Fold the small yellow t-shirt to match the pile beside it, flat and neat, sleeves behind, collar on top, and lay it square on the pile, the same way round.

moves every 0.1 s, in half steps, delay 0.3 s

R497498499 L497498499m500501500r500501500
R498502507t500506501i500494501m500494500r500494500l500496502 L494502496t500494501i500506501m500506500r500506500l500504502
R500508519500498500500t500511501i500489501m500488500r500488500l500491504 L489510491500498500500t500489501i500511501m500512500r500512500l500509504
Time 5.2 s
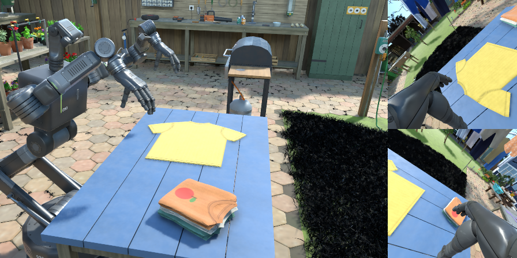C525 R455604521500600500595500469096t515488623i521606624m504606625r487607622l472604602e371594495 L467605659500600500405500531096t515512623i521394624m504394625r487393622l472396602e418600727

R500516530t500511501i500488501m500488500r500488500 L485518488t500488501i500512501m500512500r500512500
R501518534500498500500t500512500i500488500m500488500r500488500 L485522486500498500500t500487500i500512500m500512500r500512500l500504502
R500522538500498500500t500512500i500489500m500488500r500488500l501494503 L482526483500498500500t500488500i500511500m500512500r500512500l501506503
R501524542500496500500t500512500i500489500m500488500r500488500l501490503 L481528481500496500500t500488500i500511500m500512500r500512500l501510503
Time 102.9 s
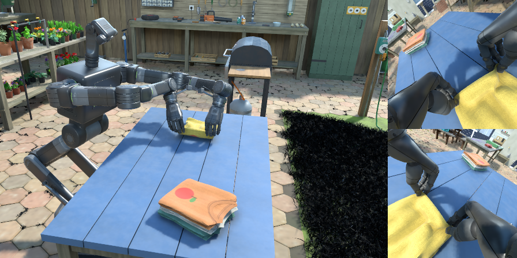C525 R490667615522596515516512402001t517539625i522555627m504555627r488547622l473549610e436609565 L524667606495598517533485593000t516463625i521446627m501449625r488453622l472451609e484623674

R499458509498498501500 L501458508498500501500
R499460511498498501500 L501460510498500501500
R500464513498500501500 L502464512498500501500
R500466513498500501500 L501466510498500501500
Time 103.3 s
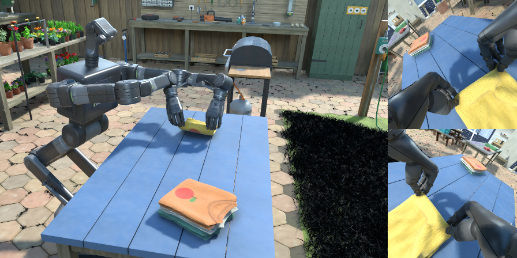C525 R490658616522597514516510402001t517539625i522556627m504555627r488547622l473549610e436604567 L524659608495599516532487594000t516463625i521446627m501449625r488453622l472451609e484619675

R499470511498500501500e500480519 L499468511
R499476509e498472518 L499474509497500499500
R500480506497500499500e497474516 L499480509
R499486504e497484510 L499488504
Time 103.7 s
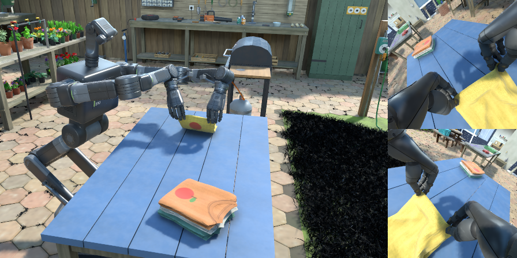C525 R491651618521597512516509402001t517539625i522556627m504555627r488547622l473549610e436600571 L525651610494599514532488594000t516463625i521446627m501449625r488453622l472451609e484616675

R496494501500500500500e499496503 L498494501
hold
hold
hold
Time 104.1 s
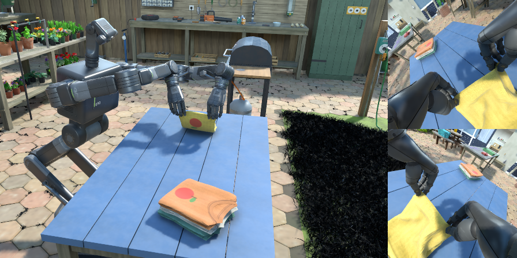C525 R491647620521597511517507402001t517539625i522556627m504555627r488547622l473549610e436595574 L526647612494599513532489594000t516463625i521446627m501449625r488453622l472451609e484614677

hold
hold
hold
hold
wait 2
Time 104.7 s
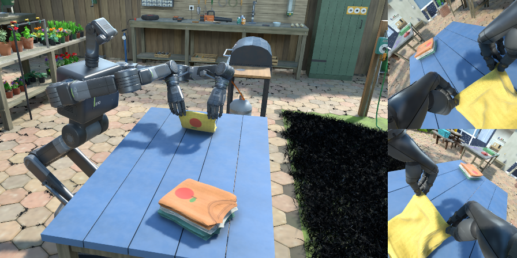C525 R491647620521597511516508402001t517539625i522556627m504555627r488547622l473549610e435595573 L526647612494599513532489594000t516463625i521446627m501449625r488453622l472451609e484614677

R499488503 L496488501498500501500
R499480504498500501500 L496480501
R497474505 L495474504498500501500
R495474504498500501500 L495472504498500501500
R497470503498500501500 L496470506
R497468503496498499500 L497470505496498501500
R497468503496498499500e494474515 L497468505496498501500
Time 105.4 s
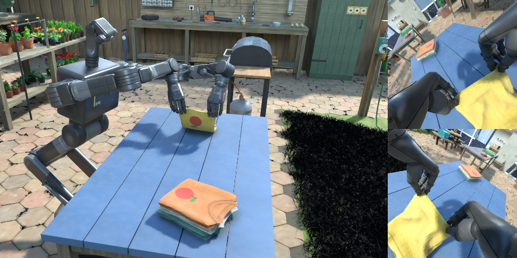C525 R492644621521597510516507402001t517539625i522556627m504555627r488547622l473549610e435593575 L525644612494599512532491594000t516463625i521446627m501449625r488453622l472451609e484613677

R497468503496498501500e488466515 L497468505496498501500
R498466501496498501500e491470518 L497466503496498499500
R497464499496498501500 L497464503494498500500e499480504
R497464499494498500500 L497462503494496502500
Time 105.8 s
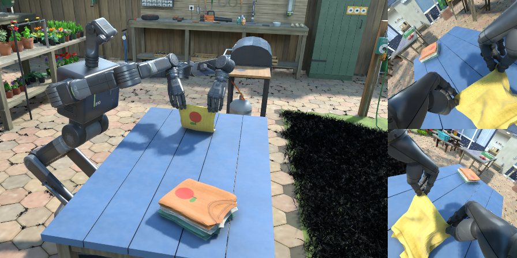C525 R491638622520598508517504402001t517539625i522556627m504555627r488547622l473549610e434589577 L525638613493599510532493595000t516463625i521446627m501449625r488453622l472451609e484611678

R497462499494496500500 L497462503494496502500
R497464497492494503500 L499464503494494502500
R499462492492492503500 L501464504492492501500
R500462487492488501500 L503462503492488501500
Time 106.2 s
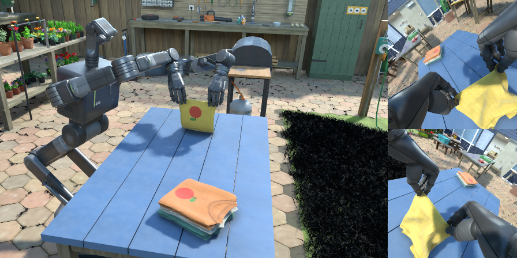C525 R492631622519598505518501402001t517539625i522556627m504555627r488547622l473549610e432583580 L525631614492600506530497595000t516463625i521446627m501449625r488453622l472451609e484607680

R502460482492484501500 L505460503490484501500
R502460476490480501500 L504460501490480501500
R506460473489476499500 L507462502489476499500
R507464470489474499500 L509462501489474499500
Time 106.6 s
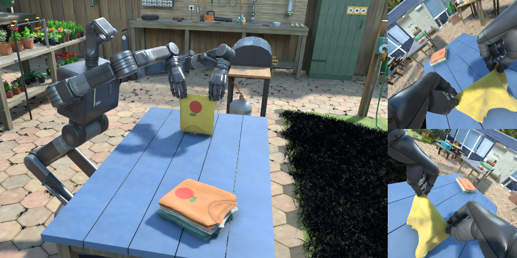C525 R492624620518598500524496403001t517539625i522556627m504555627r488547622l473549610e430580581 L526624615491600500524502597000t516463625i521446627m501449625r488453622l472451609e484605681

R508464468489474499500 L509464501489474499500
R509468465489474499500 L506468498489476499500
R509472465489474498500 L506472498489474499500i497529486
R510476467490476497500 L506476498489476499500
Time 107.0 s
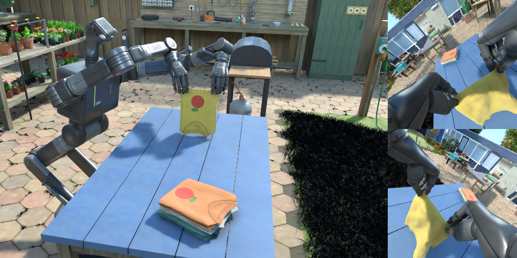C525 R494616614518598495542488410001t518539625i522556627m504555627r488547622l473549610e427574575 L529616615491599490506511599000t515462624i521446627m501449625r488453622l472451609e484604688

R510478467490478497500 L505480496489476498500e501500529
R512480466491478499500 L504480494490476497500t506457475
R511480465490478497500 L504480492490478497500
R511480463492478496500 L503480490490478497500
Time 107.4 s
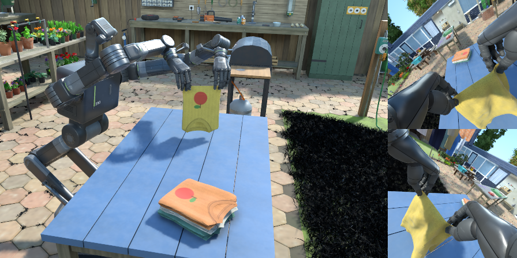C525 R497611608520598492556482419001t518540625i522556627m504555627r488547622l473549610e424572569 L530611614494598482490518598000t515463624i521446627m501449626r488453622l472451609e484604693

R512482462492478496500 L502482489492478496500
R514484461492476496500 L504482486492478496500
R514484461492476496500e490514457 L503482484492478496500
R514484459492478496500e489518455 L503484484492478496500
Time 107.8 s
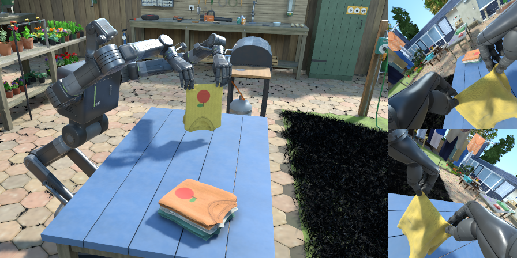C525 R500607601523597489568476431001t519540625i522557627m505555627r488547622l473549610e421571562 L532607612500597474475525593000t515463624i522446627m501448626r488453622l472451609e483604698

R516484459494478496500 L502484482492478496500
R516486459494478494500 L502486482494478496500
R516486459494480494500 L501486483494478496500
R514488461494480496500 L500488481494480496500
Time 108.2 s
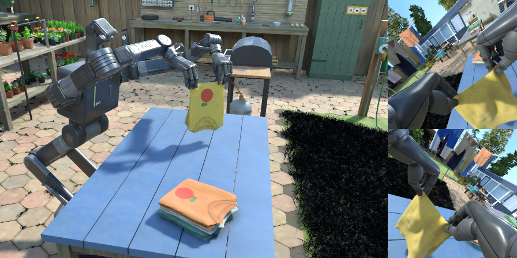C525 R504604591528595488579470446001t519540625i522557627m505554627r488547622l473549610e417574550 L534604609507595469459531586000t514462624i522446627m501448626r488453622l472451609e483603700

R516490461494480496500 L501488478494480496500
R516490461496482495500 L501490477496480495500
R516492461496482495500 L499492479496482495500
R514492461496482495500 L499492479496482495500
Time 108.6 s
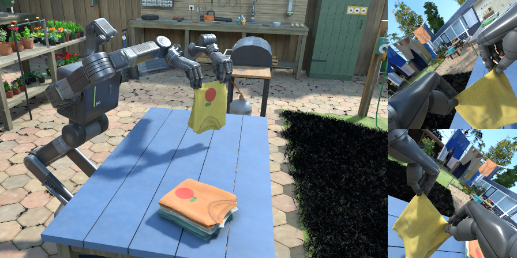C525 R509601583533594488585465460001t520540625i522557627m505554627r488547622l473549610e414576543 L535601605515593467447536577000t514462624i522446627m501448626r488453622l472451609e483602700

R513492464496484495500 L501494478496482495500
R514492466497484497500 L499494477497484497500e499486484
R514494468499484496500 L499494479497486497500
R512496468499486496500 L500494481499486496500
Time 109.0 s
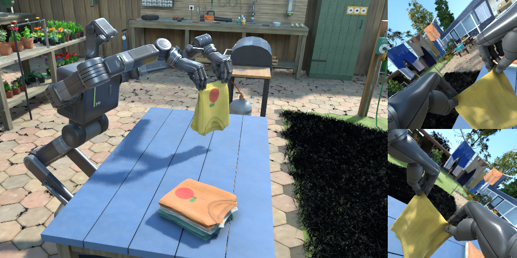C525 R512600576536593489588462471000t520540625i522557628m505554627r488547622l473549610e412579538 L536600601522592467440539569000t514462624i522446627m501448626r488453622l472451609e483601699

R511496471499486496500 L500496481499486496500
R512496473499488496500 L499494484497486497500
R511498475497488497500 L499496485497488497500
R509498478497490497500 L499498485499490496500
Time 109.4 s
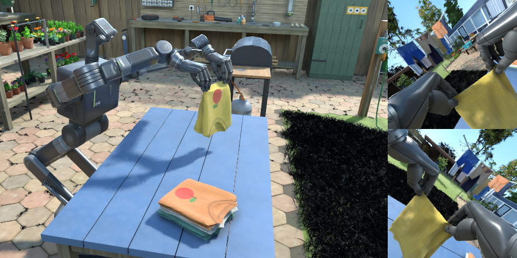C525 R516600569540591492590460482000t520540625i522557628m505554627r488547622l473549610e410582534 L537600597527591468433542562000t514462624i522446627m501448626r488453622l472451609e483598695

R508496480499492496500 L499498485499492496500
R504496486 L497496492499494498500
hold
R498498501500498500500
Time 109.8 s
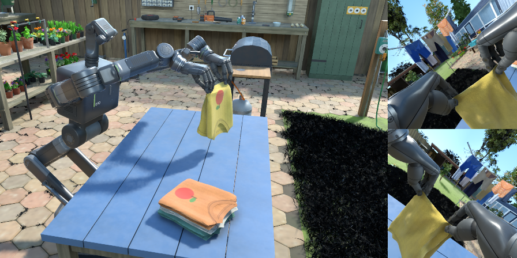C525 R519599564542590494590457491000t521540625i522557628m505553627r488547622l473549610e409585531 L538599593533589469429545554000t514462624i522447627m501448626r488453622l472451609e483597691

hold
hold
hold
hold
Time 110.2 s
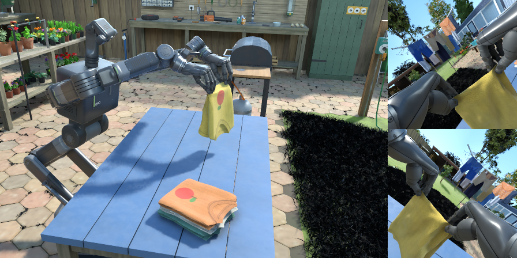C525 R520599562543590495590457492000t521540625i522558628m505553627r488547622l473549610e409586530 L538599592534589469428545553000t514462624i522447627m501448626r488453622l472451609e482597690

R496496501
R497498503 L498498501
R497498503
L498498501
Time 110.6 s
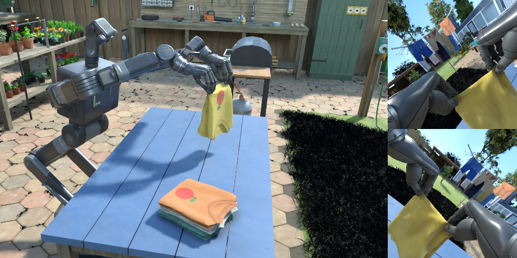C525 R520599562543590495590457492000t521540625i522558628m505553627r488547622l473549610e409586530 L538599592534589469428545553000t514462624i522447627m501448626r488453622l472451609e482597690

hold
hold
hold
hold
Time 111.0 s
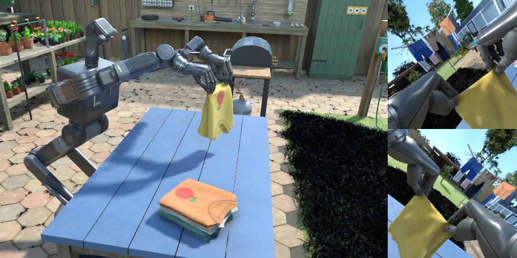C525 R520599563543590495590457492000t521540625i522558628m505553627r488547622l473549610e409586530 L538599592534589469428545553000t514462624i522447627m501448626r488453622l472451609e482597690

hold
hold
hold
hold
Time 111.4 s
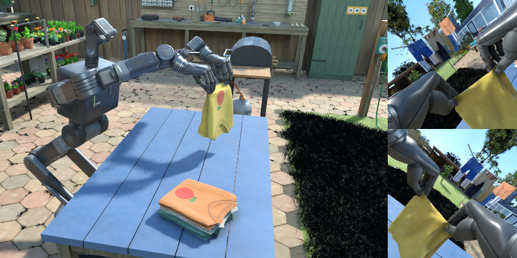C525 R520599563543590495590457492000t521540625i522558628m505553627r488547622l473549610e409586530 L538599592534589469428545553000t514462624i522447627m501448626r488453622l472451609e482597690

hold
hold
B501498500
B502491500
B505482500
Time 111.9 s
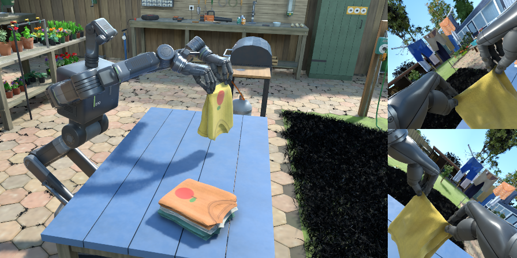C525 R520599563543590495590457492000t521540625i522558628m505553627r488547622l473549610e409586530 L538599592534589469428545553000t514462624i522447627m501448626r488453622l472451609e482597690

B507473500
L495498491 B510465500
B512457500
B514451501
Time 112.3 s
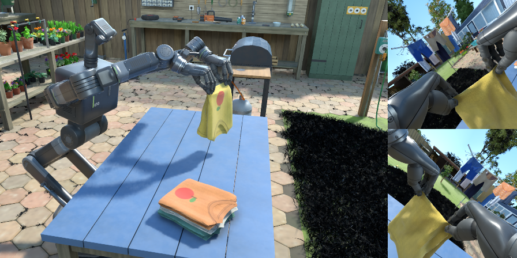C525 R519599559543590495590457493000t521540625i522558628m505553627r488547622l473549610e409586527 L537599588534589469428545553000t514462624i522447627m501448626r488453622l472451609e482597687

B515446501
B516442501
R496496501 B517438500
B517435500
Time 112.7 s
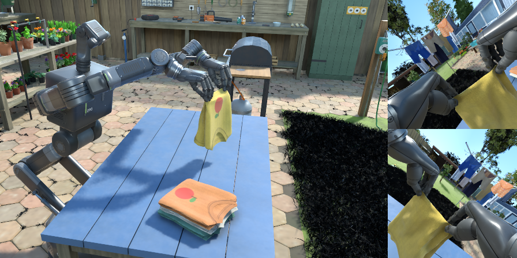C525 R516599538543590495590457492000t521540625i522558628m505553627r488547622l473549610e406586508 L534599567534589469428545553000t514462624i522447627m501448626r488453622l472451609e479597668

B518433500
B518434501
B518434501
B517438501
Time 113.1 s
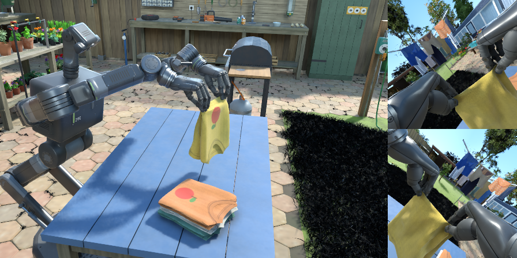C525 R512599510543590495590457493000t521540625i522558628m505553627r488547622l473549610e402586481 L530599539534589469428545553000t514462624i522447627m501448626r488453622l472451609e475597641

B517440500
B515445500
B513450500
B512457501
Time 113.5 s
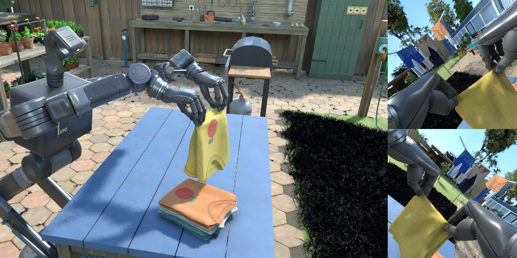C525 R508599481543590496590457493000t521540625i522558628m505553627r488547622l473549610e398586451 L525599510534589470428545553000t514462624i522447627m501448626r488453622l472451609e470597612

B510465500
B508473500
B505481500
B503489500
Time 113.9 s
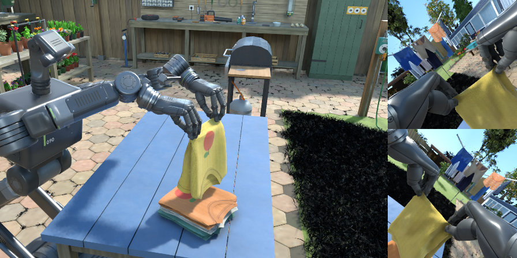C525 R504599459543590496590457493000t521540625i522558628m505553627r488547622l473549610e394586429 L522599489534589470428545553000t514462624i522447627m501448626r488453622l472451609e467597589

hold
hold
hold
hold
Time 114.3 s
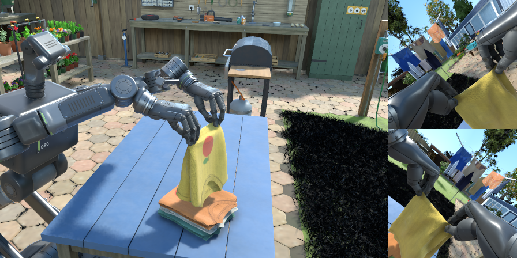C525 R503599452543590496590457493000t521540625i522558628m505553627r488547622l473549610e393586420 L521599481534589470428545553000t514462624i522447627m501448626r488453622l472451609e465597580

hold
hold
hold
hold
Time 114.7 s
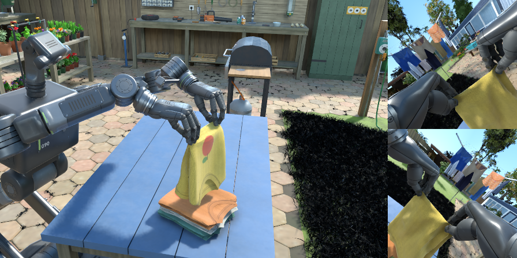C525 R504599453543590495590457493000t521540625i522558628m505553627r488547622l473549610e393586419 L521599482534589470428545552000t514462624i522447627m501448626r488453622l472451609e465597580

hold
hold
hold
hold
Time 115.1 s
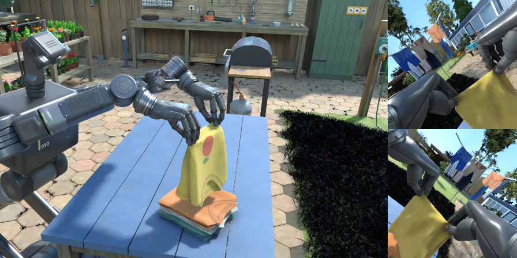C525 R504599452543590496590457493000t521540625i522558628m505553627r488547622l473549610e393586419 L521599482534589470428545553000t514462624i522447627m501448626r488453622l472451609e465597580

hold
hold
hold
hold
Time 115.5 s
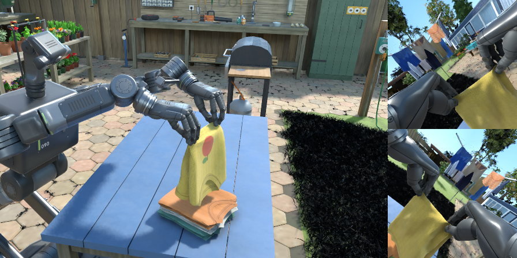C525 R504599452543590496590457493000t521540625i522558628m505553627r488547622l473549610e393586419 L521599482534589470428545553000t514462624i522447627m501448626r488453622l472451609e465597580

R505498496499500498500 L505498496499500498500
R512498492497500497500 L512498492499500496500
R517500488496500495500 L518498490497500497500
R521498487496500495500 L520498489496500495500
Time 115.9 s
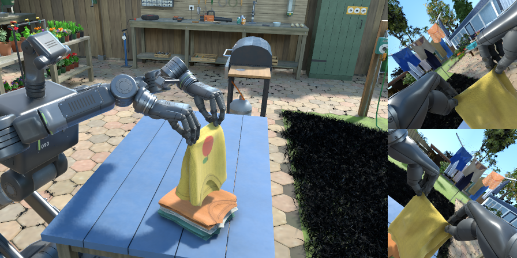C525 R504599452543590496590457493000t521540625i522558628m505553627r488547622l473549610e393586419 L521599482534589470428545552000t514462624i522447627m501448626r488453622l472451609e465597580

R523498486496500495500 L523498486496500493500
R525498485496500493500 L524500483496500493500
R526500483495500491500 L528500482496500493500
R529500480495502491500 L530500481495500491500
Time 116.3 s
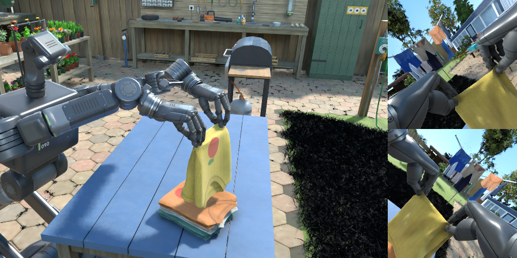C525 R508599450546589493589454494000t521541625i522558628m505553627r488547622l473549610e395587420 L526599479537587468429549552000t514462624i522447627m501448626r488453622l472451609e466598578

R531500479495502491500 L532500481495500491500
R532502481495500491500 L533502480495500491500
R533504480494500489500 L533502480494500489500
R535504478494500487500 L535502480494500487500
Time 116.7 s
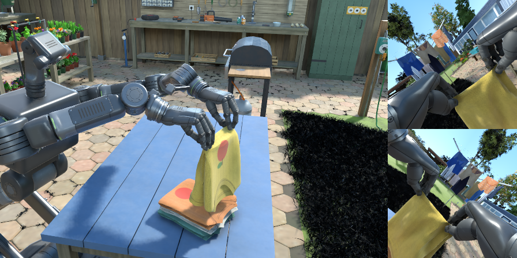C525 R515600446550586490586449495000t521541625i522558628m505553627r488547622l473549610e397589422 L533600475541584465432554550000t514462624i522447627m501448626r488453622l472451609e466600573

R535504478494500487500 L535504478492500488500
R536506475492500488500 L537506477492500488500
R538510476491500486500 L538510474491500486500e495512460
R540512474490500484500 L540512474490500484500
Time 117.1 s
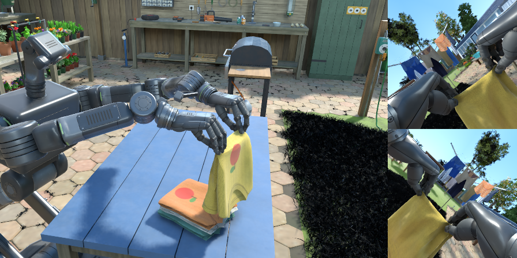C525 R523601441557581487582443497000t521541625i522558628m505553627r488547622l473549610e401592425 L541601471547580462437561548000t514462624i522447627m501448626r488453622l472451609e466602568

R535516478491500486500 L535516478491500486500
R528516482494500487500 L528518482494500487500
R520518489 L518518490495500491500
R510520492499500496500 L509520495
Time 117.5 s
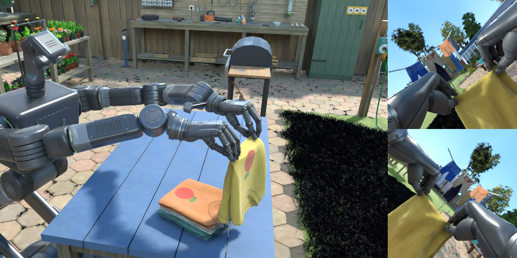C525 R532603436564575482576435501000t521541625i522558628m505553627r488547622l473549610e405596428 L550603465554572457443569544000t514462624i522446627m501448626r488453622l472451609e465605560

R503522497 L503522497
R499526498 L501524497
R499528498 L499530498
R500528500 L498530501
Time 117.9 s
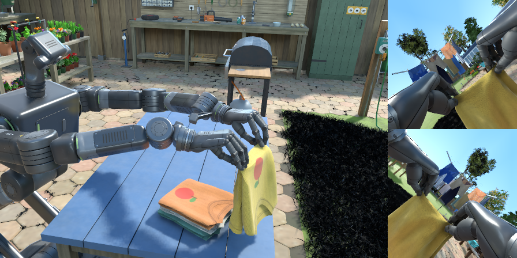C525 R537608433567571481573432503000t521541625i522558628m505553627r488547622l473549610e408601431 L554608463557569455446573543000t514462624i522446627m501448626r488453622l472451609e464609554

R498526501 L496526501
R497522503 L497520503
R494512502 L496510501
hold
